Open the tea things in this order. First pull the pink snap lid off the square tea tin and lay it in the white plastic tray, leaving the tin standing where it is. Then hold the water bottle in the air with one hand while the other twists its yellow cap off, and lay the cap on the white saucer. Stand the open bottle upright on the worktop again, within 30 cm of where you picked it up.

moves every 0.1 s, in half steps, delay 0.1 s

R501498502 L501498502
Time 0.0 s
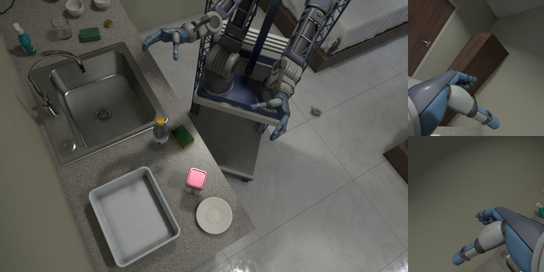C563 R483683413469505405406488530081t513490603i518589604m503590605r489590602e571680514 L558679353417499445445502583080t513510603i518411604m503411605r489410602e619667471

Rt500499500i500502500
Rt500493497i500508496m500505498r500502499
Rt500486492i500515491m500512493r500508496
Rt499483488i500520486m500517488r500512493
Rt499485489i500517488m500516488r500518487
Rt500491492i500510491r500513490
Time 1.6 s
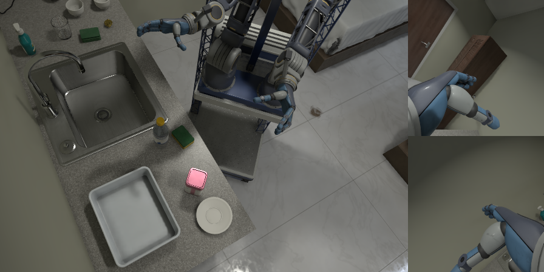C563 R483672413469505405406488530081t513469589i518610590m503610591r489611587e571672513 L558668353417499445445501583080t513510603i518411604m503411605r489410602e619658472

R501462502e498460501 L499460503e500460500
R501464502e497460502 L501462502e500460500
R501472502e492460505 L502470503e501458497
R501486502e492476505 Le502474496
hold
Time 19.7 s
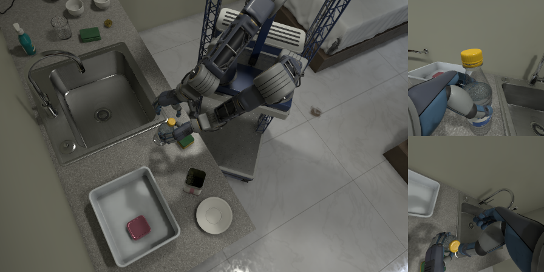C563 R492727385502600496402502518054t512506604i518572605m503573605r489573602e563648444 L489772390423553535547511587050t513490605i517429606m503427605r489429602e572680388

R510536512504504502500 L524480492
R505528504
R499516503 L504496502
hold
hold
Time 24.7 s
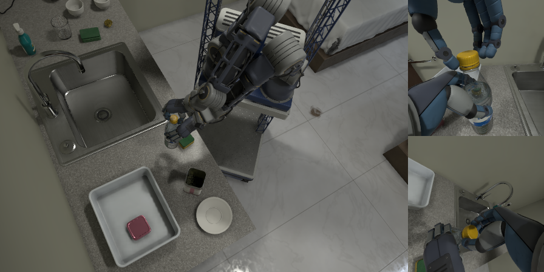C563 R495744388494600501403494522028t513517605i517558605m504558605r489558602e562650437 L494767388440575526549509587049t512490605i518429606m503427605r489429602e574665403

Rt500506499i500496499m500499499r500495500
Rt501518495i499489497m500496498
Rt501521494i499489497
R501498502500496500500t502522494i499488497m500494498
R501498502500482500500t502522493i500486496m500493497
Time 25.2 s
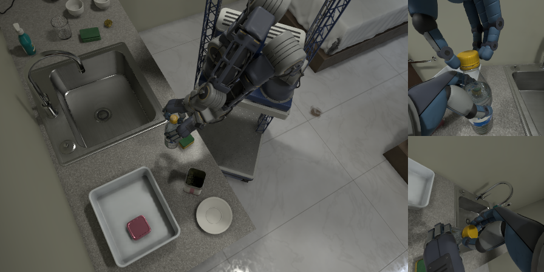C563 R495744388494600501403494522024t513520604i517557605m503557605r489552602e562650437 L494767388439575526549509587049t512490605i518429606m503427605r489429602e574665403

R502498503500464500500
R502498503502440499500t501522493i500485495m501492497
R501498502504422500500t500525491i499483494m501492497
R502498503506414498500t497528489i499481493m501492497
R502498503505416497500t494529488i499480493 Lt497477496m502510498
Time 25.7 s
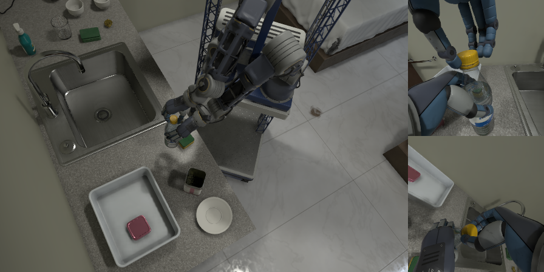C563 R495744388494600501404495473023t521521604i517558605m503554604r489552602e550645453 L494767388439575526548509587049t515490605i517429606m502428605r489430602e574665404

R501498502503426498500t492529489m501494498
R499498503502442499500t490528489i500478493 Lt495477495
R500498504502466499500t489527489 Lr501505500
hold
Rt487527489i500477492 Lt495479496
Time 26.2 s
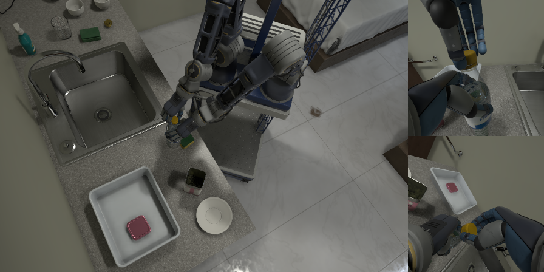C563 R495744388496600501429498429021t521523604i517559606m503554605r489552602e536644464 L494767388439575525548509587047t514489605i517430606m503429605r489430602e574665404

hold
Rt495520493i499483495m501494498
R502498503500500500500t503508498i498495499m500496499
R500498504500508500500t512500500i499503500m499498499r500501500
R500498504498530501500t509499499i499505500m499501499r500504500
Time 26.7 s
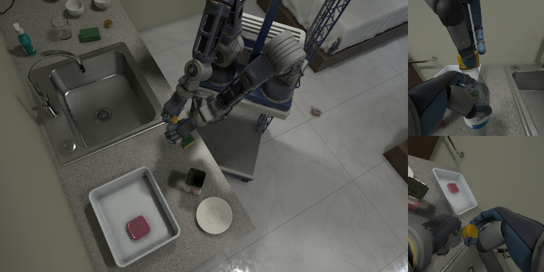C563 R495744388496600501429498429025t511521604i519558606m504558606r489552602e536644464 L494767388440575526549509587047t511489605i518431606m504429605r489429602e574665404

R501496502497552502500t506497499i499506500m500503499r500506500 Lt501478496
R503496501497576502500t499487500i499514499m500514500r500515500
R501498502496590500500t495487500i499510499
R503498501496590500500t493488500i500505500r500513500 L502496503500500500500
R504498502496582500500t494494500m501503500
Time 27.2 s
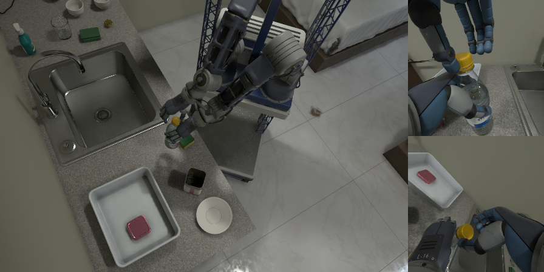C563 R495744388495600501403495476048t518509604i518571605m503568605r489564602e553645450 L494767388440575526549509587047t511489605i518431606m504429605r489428602e574665403

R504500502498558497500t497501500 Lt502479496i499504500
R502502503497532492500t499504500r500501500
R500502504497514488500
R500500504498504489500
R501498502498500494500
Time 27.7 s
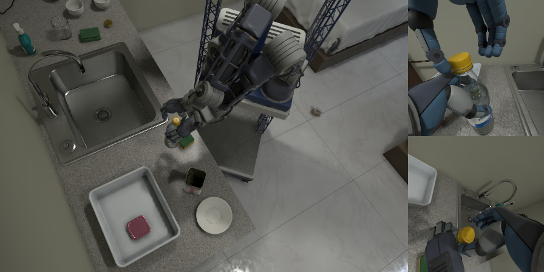C563 R495745388502600500403502522051t513507604i518571606m504570605r489571602e559649438 L494767388440575526549509587047t512489605i517431606m504428605r489429602e575665403

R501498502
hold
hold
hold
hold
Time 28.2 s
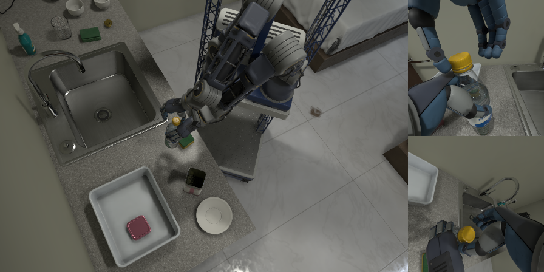C563 R496745388503600499403503522051t513508604i518571606m504570605r489571602e558649439 L494767388440575526549509587047t512489605i517431606m504428605r489429602e574665403

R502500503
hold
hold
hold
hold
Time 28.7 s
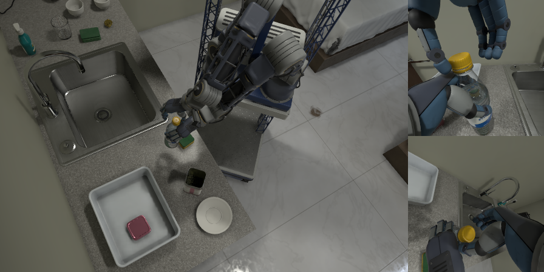C563 R496745388503600499403503522051t513508604i518571606m504570605r489571602e558649439 L494767388440575526549509587047t512489605i517431606m504428605r489429602e574665403

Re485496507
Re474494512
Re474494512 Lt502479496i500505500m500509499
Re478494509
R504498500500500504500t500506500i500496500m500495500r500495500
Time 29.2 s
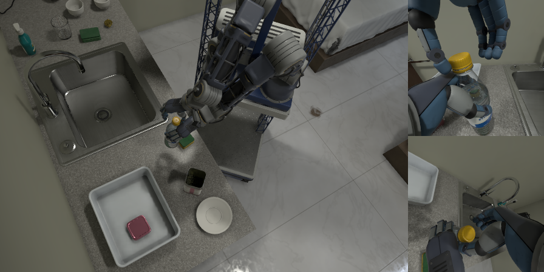C563 R496745388503600500403503522051t513508604i518571606m504570605r489571602e554648440 L494767388440575526549509587047t513489605i517431606m504428605r489429602e575665404

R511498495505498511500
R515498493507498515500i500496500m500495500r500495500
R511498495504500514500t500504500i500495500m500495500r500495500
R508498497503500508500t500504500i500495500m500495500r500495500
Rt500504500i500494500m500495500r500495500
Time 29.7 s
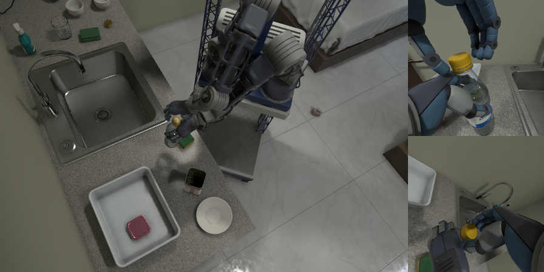C563 R498745387493600503403493521038t513514604i518565606m504564605r489564602e556649439 L494767388440575526549509587047t513489605i518430606m503428605r489429602e574665403

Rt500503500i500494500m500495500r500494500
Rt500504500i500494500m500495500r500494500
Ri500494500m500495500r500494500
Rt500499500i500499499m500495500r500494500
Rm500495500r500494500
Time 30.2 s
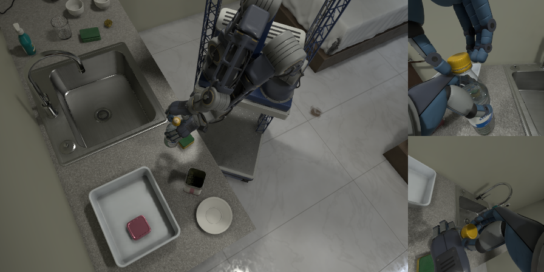C563 R498745386493600503403493521027t513517604i518558606m504556605r489556602e557649438 L494767388440575526549509587046t513489605i518431606m503428605r489429602e574665404

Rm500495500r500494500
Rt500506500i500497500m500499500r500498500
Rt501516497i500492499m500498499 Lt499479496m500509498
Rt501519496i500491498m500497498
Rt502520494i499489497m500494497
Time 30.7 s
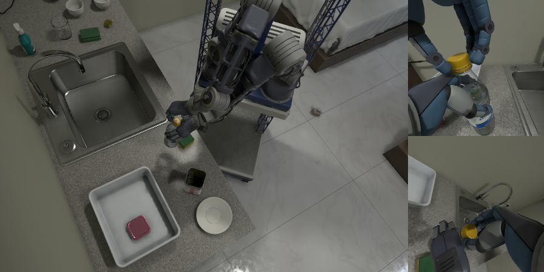C563 R498745386493600503403493521025t512519604i518558605m504554606r489551603e557649438 L494767388440575526549509587046t513489605i518431606m503428605r489429602e574665403

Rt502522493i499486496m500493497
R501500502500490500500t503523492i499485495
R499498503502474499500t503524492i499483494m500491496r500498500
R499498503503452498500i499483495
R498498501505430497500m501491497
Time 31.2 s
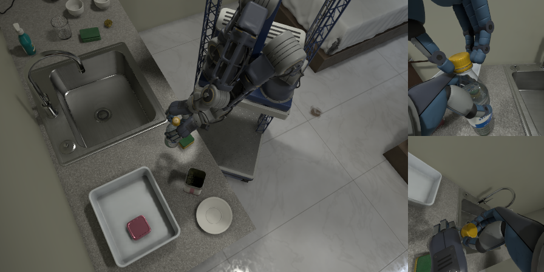C563 R498745386493600504400493502022t513520604i518558605m503553605r489550603e554647443 L494767388440575526549509587046t512489605i517431606m503428605r489429602e575665403

R500498500507418496500
R500498500507414496500
R500498500505422497500
R500498500503434498500
R500498500503456498500
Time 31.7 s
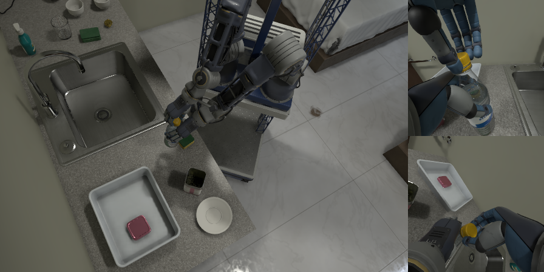C563 R497745386493600504424498435023t514520604i518557605m504553605r489549603e543644458 L494767388440575526549509587046t513488605i517431606m503428605r489429602e575665403

R500498500502480499500
hold
hold
Rt500523493m500493497
Rt500521494i499485496 Lt499481497
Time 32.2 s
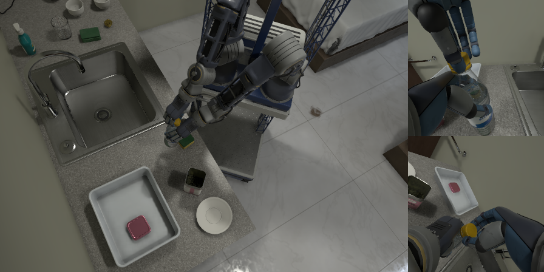C563 R497745386493600505430499428023t513520604i518557605m504553605r489549603e542644459 L494767388440575527549509587046t513488605i517431606m503428605r489429602e575665403

Rt500519495i499486496m500494498
Rt500518495i500487496
Rm501495498
Rt500518495i500488496 Lt499482497i500504500m501508499
Rt500517496i499489497
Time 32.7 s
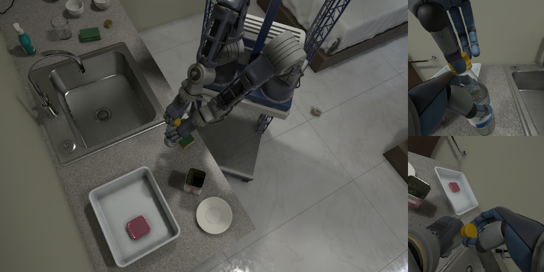C563 R497745386493600505430499429023t512519604i518557605m504553605r489549603e542644459 L494767388440575527549509587047t512489605i517431606m503428605r489429602e575665403

Rm500495498 Lr502506499
hold
hold
Rt501517496
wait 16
R502500503502484499500 L501496502498508501500
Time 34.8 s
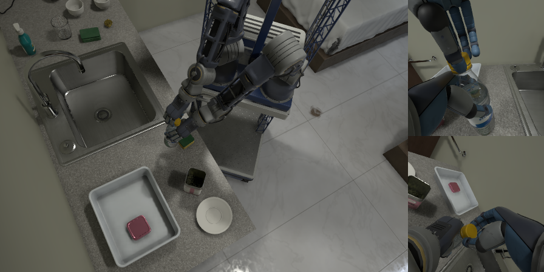C563 R497745386493600505430499429023t512519605i518557605m503553605r489549603e542644459 L494767388440575526549509587047t512489605i518431606m503428605r489429602e574665403

R502500503503470498500 L503496501498514501500
R501498502502472499500 L503496501498512501500
R501498502500480500500 L503496501497510499500
R503498501502484499500 L502496503498508501500
R503498501502484499500 L504496502498508501500
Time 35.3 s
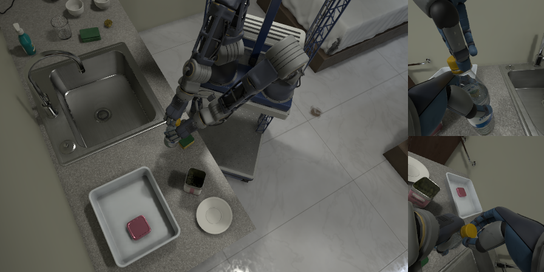C563 R497745386493600505445500416023t512519605i518557605m503553605r489549603e541644460 L494767388442575531557510582047t512489605i518431606m503428605r490428602e577666400

R503498501502484499500 L503496501500508500500
R502498503502484499500 L501496502500508500500
R501498502502484499500 L502496503498508501500
R501498502502484499500e496500498 L502496503498508501500e505504492
R499498503502484499500 L503496501498508501500e500498488
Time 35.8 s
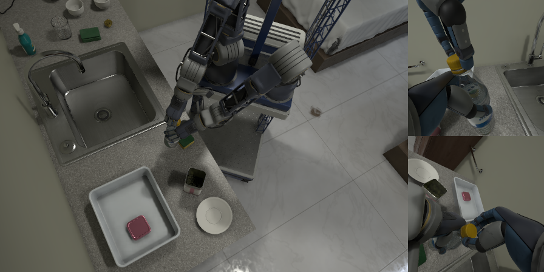C563 R497745385493600505456502410023t512519605i518557605m503553605r489549603e540645462 L494767389444575535562511578047t512489605i518431606m503428605r490428602e580667398

R501498502500482500500e501488483 L503494501498508501500e500496481
R501504502500472500500e486502497 L504502502499512498500
R500500500502462499500i499488496m500496498e475502502 L501496502497516499500
R502498499502450499500t501516496m500496499 L503496501498516501500
R502498496501436497500i500489497 L503496501498518501500
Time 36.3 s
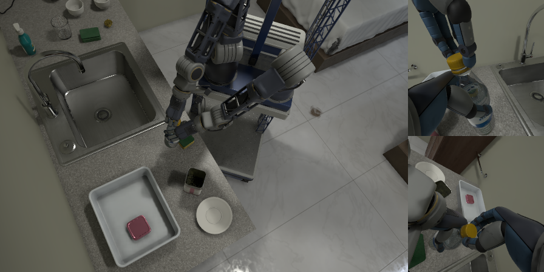C563 R497745386493600507465504407023t512519605i517557605m503553605r489549603e541644459 L494767389448576539570511571047t512489605i518431606m503428605r490429602e582668394

R502496496501412494500t501517496i500488497 L503496501498526501500
R503494493502388492500t500520494i500487496m501495498 L501494502498532501500
R504490491501370490500t500522494i499485496 L503494501498534504500
R505486492499358487500t500523493i499485495m501495498 L504494502498534504500
R505482492496358486500 L501488494496528505500t502481497i499502500e561568436
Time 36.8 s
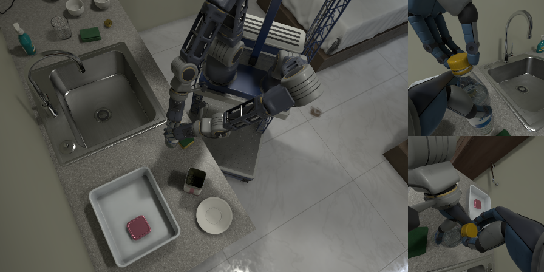C563 R497746386492599513489512401023t513519605i517557605m504552605r489549603e537644457 L495768390458576550585513551047t511490605i518431606m503429605r490429602e591677381

R501480494493368485500t500522493 L500486493495524503500e527534471
R500480500493388488500e391528514 L501490497497522502500r501506500
R498488504497420492500 L504494502500524500500
R504494502504434495500t500519494i500486496 L505496504498530501500t500481497
R506496501507432496500t500521493i500485495 L502498503497536499500
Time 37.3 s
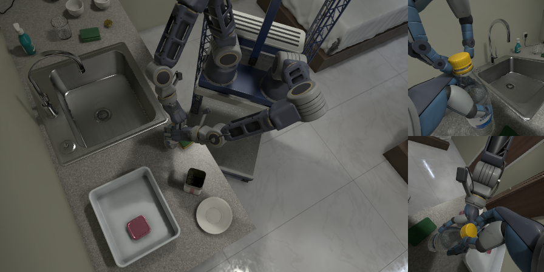C563 R498745384492600505568510428023t513520604i517557605m504553605r489549603e515650457 L496767389469576557594516530047t513489605i517431606m503429605r490429602e595683376

R504498502505428497500t500522493i500484495 L503500501497536499500t499481497
R504496502505426497500m500494497 L504498502497536502500
R504496502508426497500 L503498501497538502500
R505496504508426497500 L501498502497538502500
R505496504505426497500t501517495i500487496m500495498 L503498501498536501500t499482497i500503500
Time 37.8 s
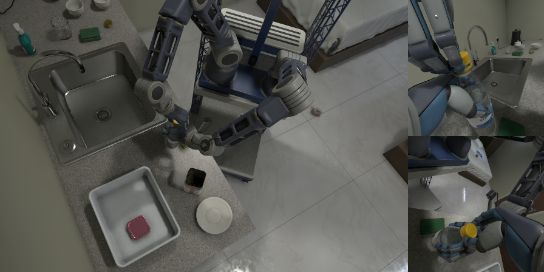C563 R499744384491599505599510487023t511520604i517557605m503553605r489549603e502657449 L497767389489578562598517497047t513489605i517431606m503429605r490429602e584683379

R505498504505430497500t502515497i500488497 L503496501498534501500
R504498502505440497500 L502496499498530501500e478524495
R502496503503456498500 L503496501498522501500t499482497
R502492503502478499500t503516496i499489497 L503496501498512501500
R504490502
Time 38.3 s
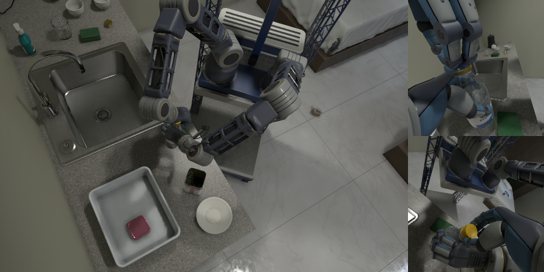C563 R499744385491599504589506546023t511519605i518556605m503553605r489549603e497663440 L498767389506579561593518467047t513489605i517431606m503429605r490429602e576689379

R504494502501500502500
hold
R501498502500500500500
hold
R501496502
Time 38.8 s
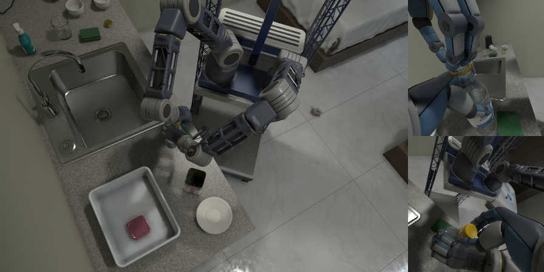C563 R499743385491599505588506547023t512519605i518557605m503553605r489549603e497663440 L498767389507579561593518466047t513489605i517431606m503429605r490429602e576689379

R502488503
R500476500500502500500
R491464489500506500500
R480460475500514500500
R466464458500524500500
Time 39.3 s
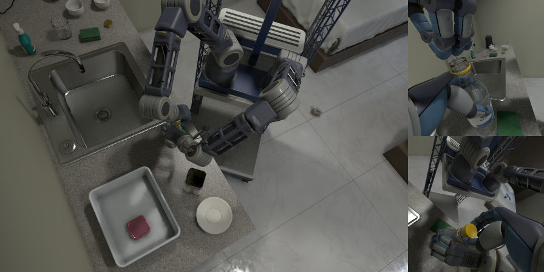C563 R498737383491599505590506544023t512519605i518557605m503553605r489549603e498663440 L498767389507579561593518467047t513489605i517431606m503429605r490429602e576689379

R455472443501532497500
R448476433501536497500t503516496m501496499 L500496500500498500500
R452482431502538499500t503518495i499487496 L498498501500496500500
R472498433502538499500t503520494i499486495m501495498 L496498505500488500500
R498516437499536498500t502523493i499485495m500494498 L492500505499480498500
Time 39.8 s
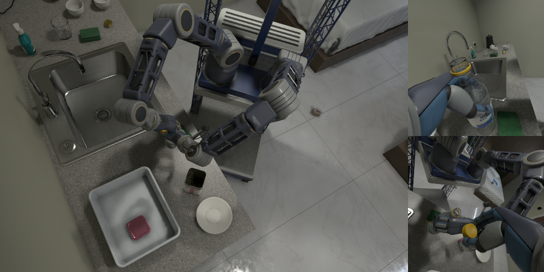C563 R487731368494599508598504517023t512519605i518557605m504553605r489549603e492671431 L497768389506579561593518468047t513489605i517431606m503429605r490429602e576689379

R528538440497532499500t502522493 L485504507498472497500
R551556442498530501500t501515496i500488497m500496499 L484506508498464497500
R564564443500530500500t501517495i500487496 L482506509499462498500
R569566445497530499500t502519494i500486495m500495498 L480504510498462497500t498478496i501507499m500511499e519490497
R569566445497530499500t502522494i499484495m500494498 L479504511498462497500t499477495i501508498m500513498e520494494
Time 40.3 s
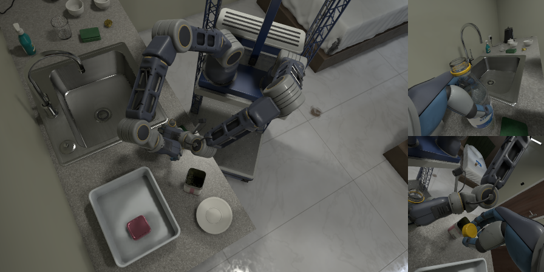C563 R495743351498600510599503487023t513519604i518557605m503553606r489549603e492677422 L493770390491580560599515494047t513489605i517431606m503428605r490429602e579685380

R569566445497530499500 L480506510496460498500
R566566444497530499500 L480506510496460498500
R564562448497530499500i500484495 L482506509498464497500
R553552457497524499500 L486508511498470497500
R544542465497520499500 L490506511498476497500i499505500e565630416
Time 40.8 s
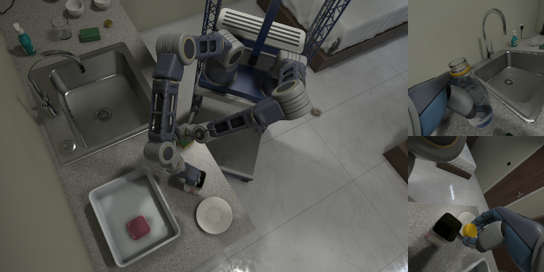C563 R513761336501600508591502460023t512520604i517557605m503553606r489549603e496682414 L486772392474581552595512529045t512489605i519433605m503429606r490429602e586687376

R542540466499518498500t501516496i499486496m501495498 L492500505499478498500e553632434
R548548460500522500500t501515496i499487496m501496498 L485498507499474498500
R559558451498526501500 L484500508499468498500
R567564446497528499500t501517495 L485500507497472499500
R565568445497530499500t501519495i500486496m500495498 L490500504497482499500
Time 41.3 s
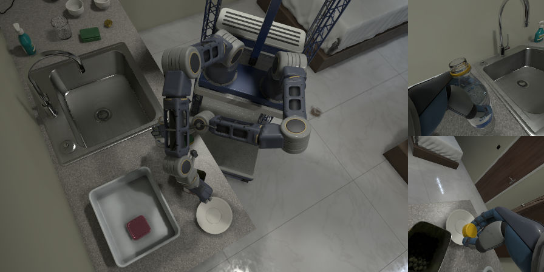C563 R527775325504600507581501442023t512519605i517557605m503553605r489549603e501687404 L482774394465582544585509552045t512489604i518433605m503429606r490429602e596717361

R557572452497526499500t502521494i500485495 L496498505500492500500
R548578463497520499500t502522493i500484495m500494498 L500496504500496500500t501477496
R529580479498514501500t502520494i499485495 L501496502
R514578491t502515496i499488496m501496498
R503560498500502500500
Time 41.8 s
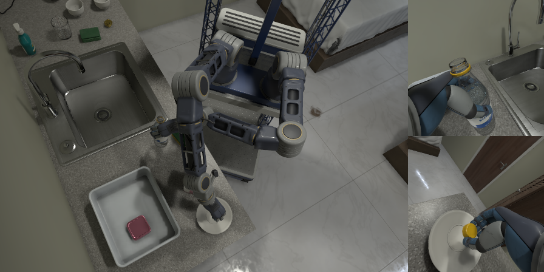C563 R541796313505600505567500426023t512520604i518557605m503553606r489549603e508700393 L481775394461583540580509559045t512489605i518433605m503429606r490429602e595722361

R501542502
R501522502i499489497m500496499
R501512502
hold
Rt502517496i499488497
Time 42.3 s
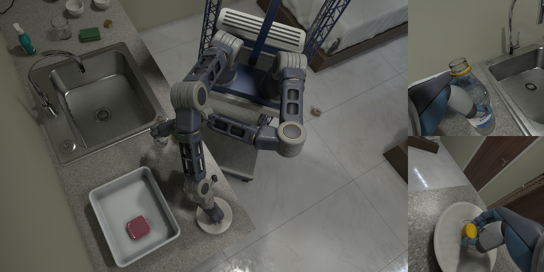C563 R541806313506600505566500425023t512519604i518557605m503552605r489549603e507709390 L481775394461583540580509559045t512489605i518433605m503429606r490429602e595722361

hold
Rt502516497
Rt501513497i500490497m500497499 Lt502477495r500506500
Rt500506499i500496499m500499500
Rt500499500i500501500m500501500r500501500
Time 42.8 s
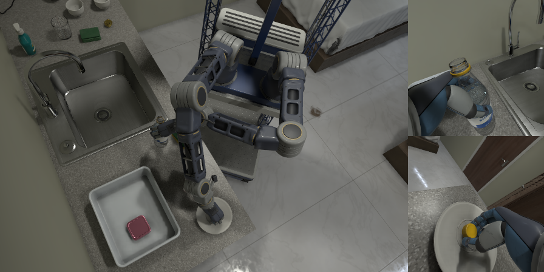C563 R541806313505600505566500425023t513519605i517557605m503553605r489549603e507708390 L481775394461583540580509559045t512489605i518433605m503429606r489429602e595722361

Rt500498500i500503500m500503500r500503500
R501500502t500496500i500505500m500505500r500505500
Rt500489499i500513500m500517500r500518500
Rt500491500i500509500m500520500
Rt500496500m501519500r500514499
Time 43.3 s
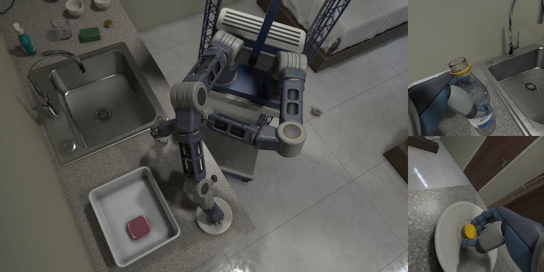C563 R541807313505600505566500425040t512511604i518566606m503561605r489560603e507709390 L481775394461583540580509559045t514489605i518433605m503430606r489430603e595722361

Rm501513499r500506499
Lt499477495i499505499
Rm500503500
R501494502m500499501 L501498502
R501488502t501506500i500497500m499500501 L501500502
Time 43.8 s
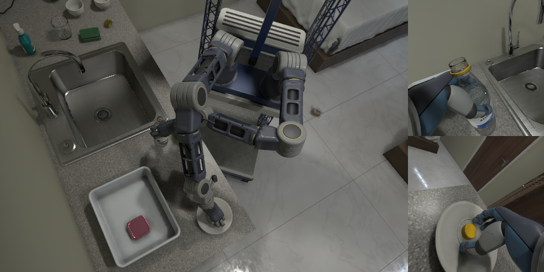C563 R541807313506600505566500425051t512509605i518569605m504577604r489569602e507709390 L481775394461583540580509559045t513489605i518433605m503430606r489429603e595722361

R501474502t501515498i500492499m499496500 L501504502499500498500
R501456502t502523496i500488499m500493500 L501508502
R500436500t500495500i500503500m500495500 L501512502501500497500
R498422497m500495501 L502516503
R497416495 L502514503
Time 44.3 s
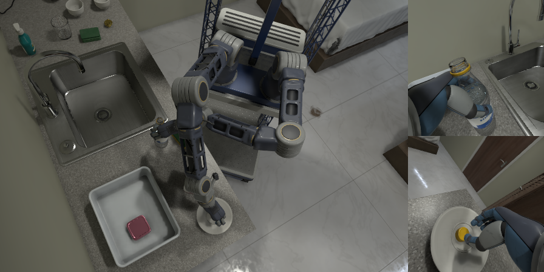C563 R541798313505600505566500425028t514525603i518561605m503571605r489569602e508702392 L481777394462583540580508559045t513489605i518433605m503430606r489429603e594723361

R498418494 L501510502
R500434496 L500504500499500498500
R501456497 L501502502t498477495m501512497r502506499
R500478500
hold
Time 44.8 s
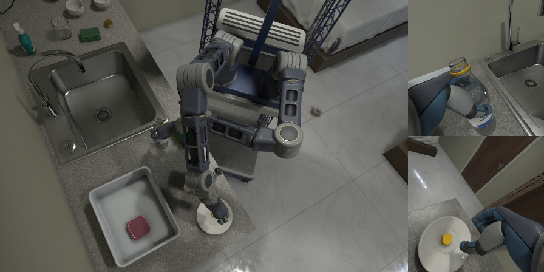C563 R540779311505600505566500425046t513510604i518569605m503569606r489569602e512691396 L481780394463584540580507559045t513489605i518433605m503430605r489430602e594725361

hold
L501496502
hold
hold
hold
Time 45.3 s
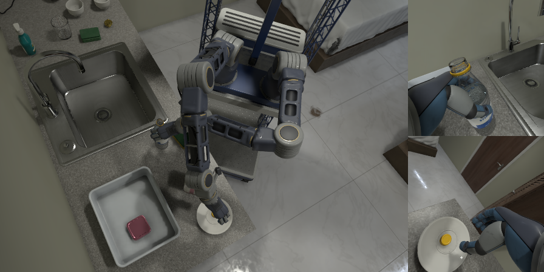C563 R540779311505600505566500425046t513510604i518569605m503569606r489569602e511691396 L481780394463584540580507559045t513489604i518433605m503430605r490430602e594725361

L501496502
hold
hold
hold
hold
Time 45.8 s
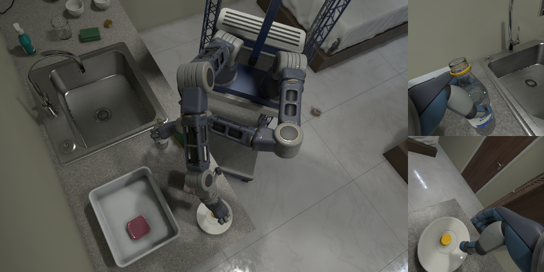C563 R540779311505600505566500425046t513510604i518569605m503569606r489569602e511691396 L481780394463584540580507559045t512489604i518433605m503430605r490430602e594725361

L501498502t499487498i500503500m501506499r500503500
Lt500499500i500501500m500501500r500501500
Lt500502500i500498500m500498500r500498500
Lt500503500i500496500m500496500r500496500
Lt500508500i500490500m500491500r500491500
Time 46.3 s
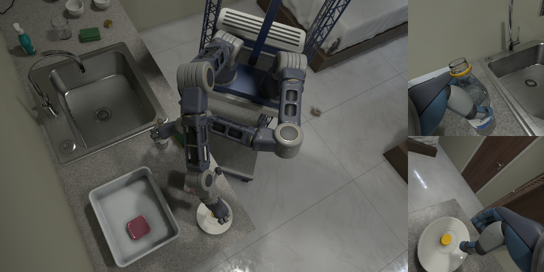C563 R540779311505600505566500425046t513510604i518569605m503569606r489569602e511691396 L481780394463584540580507559050t512492604i518432605m503428605r489428602e594725361

Lt500521498i500482500m500481500r500481499
Lt501520497i500482499m500485500r500485500
Lt501511498
Lt500501500
hold
